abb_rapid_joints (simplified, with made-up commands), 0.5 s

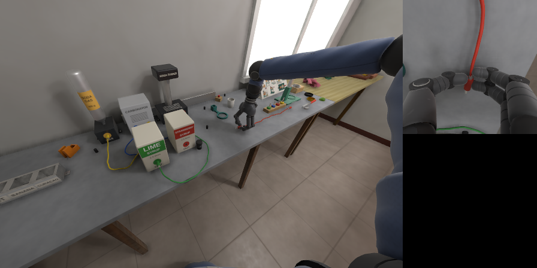R joints 114 42 -126 92 -67 23 -67, 822 -328 25, -5 11 -99, -90 -44 -1, 6, tips 0 -16 158, 15 13 159, -15 14 160. Torso joints 562. Base. Head -5 40. Camera 142 -14 567, 76 -6 -65, -8 -100 0
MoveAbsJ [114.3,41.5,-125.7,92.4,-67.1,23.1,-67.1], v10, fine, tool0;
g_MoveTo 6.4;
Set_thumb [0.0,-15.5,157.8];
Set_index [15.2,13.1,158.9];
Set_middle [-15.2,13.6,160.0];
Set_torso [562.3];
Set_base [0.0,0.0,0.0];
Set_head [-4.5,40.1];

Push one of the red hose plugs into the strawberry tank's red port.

MoveAbsJ [117.2,38.6,-121.2,100.9,-68.4,23.2,-54.0], v300, fine, tool0;
g_MoveTo 0.0;
Set_thumb [0.0,-9.6,154.9];
Set_index [15.2,8.5,156.7];
Set_middle [-15.2,5.1,156.4];
